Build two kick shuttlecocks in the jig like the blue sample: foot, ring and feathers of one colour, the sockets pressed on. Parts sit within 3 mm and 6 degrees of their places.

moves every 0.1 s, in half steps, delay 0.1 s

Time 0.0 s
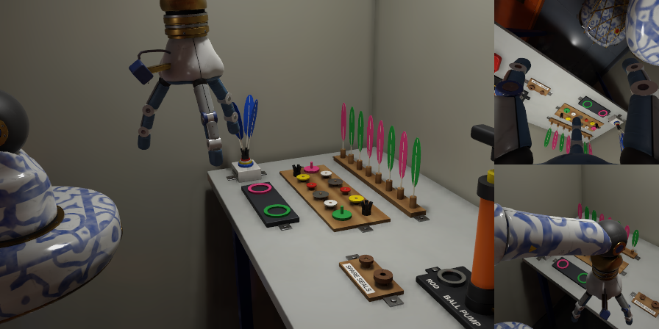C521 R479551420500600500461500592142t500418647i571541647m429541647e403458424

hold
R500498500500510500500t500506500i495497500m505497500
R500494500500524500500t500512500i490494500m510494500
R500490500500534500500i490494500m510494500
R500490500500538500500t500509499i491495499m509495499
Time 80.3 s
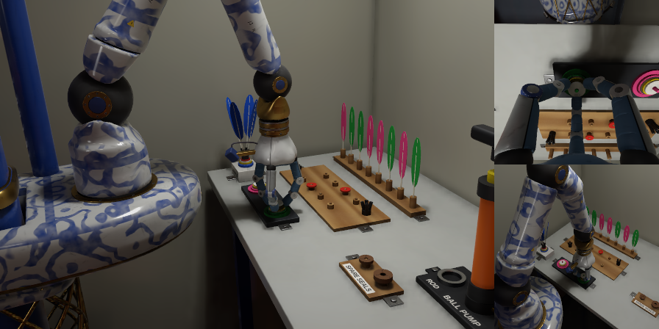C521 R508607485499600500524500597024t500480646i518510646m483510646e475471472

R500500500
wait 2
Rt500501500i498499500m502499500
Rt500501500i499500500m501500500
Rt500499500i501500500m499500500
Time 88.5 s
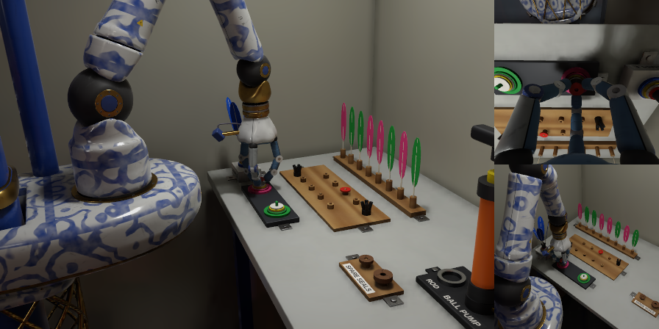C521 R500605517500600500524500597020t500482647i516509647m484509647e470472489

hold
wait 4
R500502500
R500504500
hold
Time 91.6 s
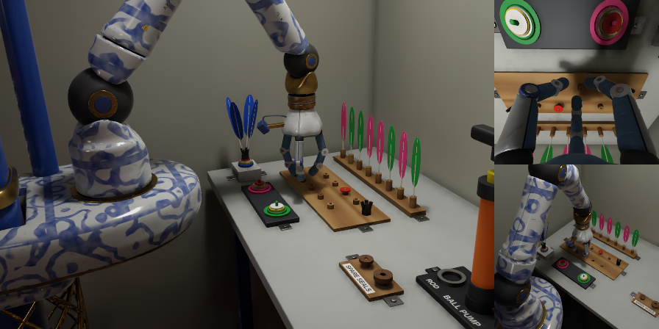C521 R527601511499600500524500597029t500478647i520511647m480511647e481477483

R585500479
R566500484
R543500488
R523500496
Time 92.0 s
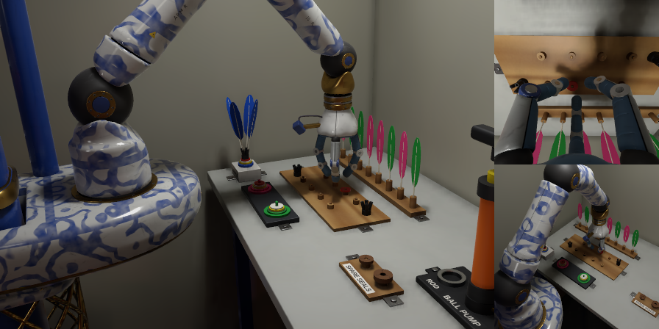C521 R545601507499600500524500597029t500478647i520511647m480511647e490484481

R509500499
R504500500
hold
hold
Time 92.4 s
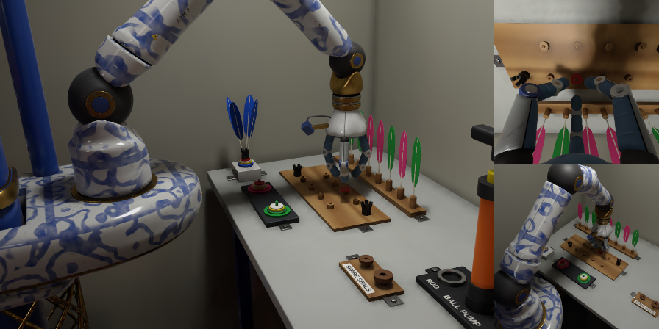C521 R548601506500600500524500597029t500478647i520511647m480511647e491485481

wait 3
R500508500
R500516500
R500528500
R500536500
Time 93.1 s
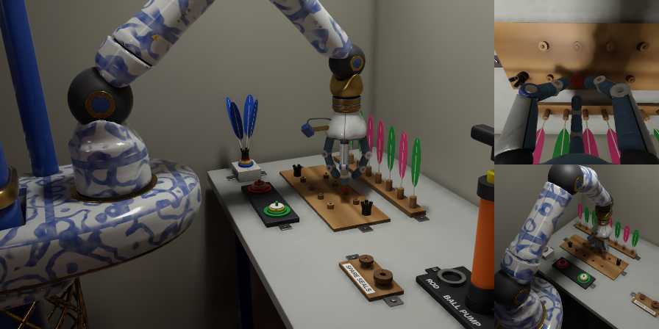C521 R548603506500600500524500597029t500478647i520511647m480511647e492486481

R500534500
R500522500
R500512500
hold
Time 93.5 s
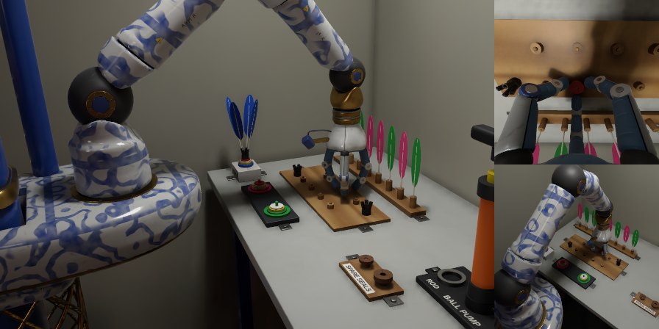C521 R548609506500600500524500597029t500478647i520511647m480511647e495490482

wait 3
R500500500
hold
hold
Rt500505500i494497500m505497500
hold
Rt500505500m505497500
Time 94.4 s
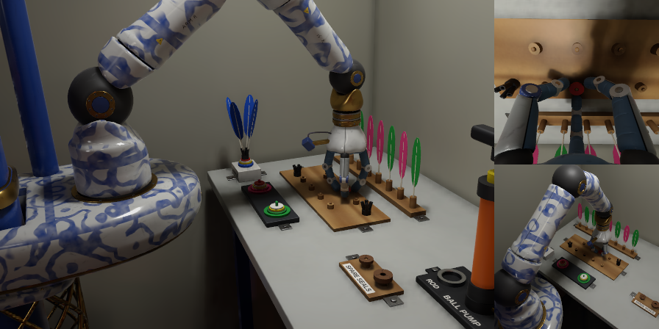C521 R548610506500600500524500597025t500480647i518510647m482510647e495490482

Rt500505500i497498499m505497499
Rt500503499i495497498m504498498
Rt500503498i494497497m504498497
hold
R500498500i495497497m504498498
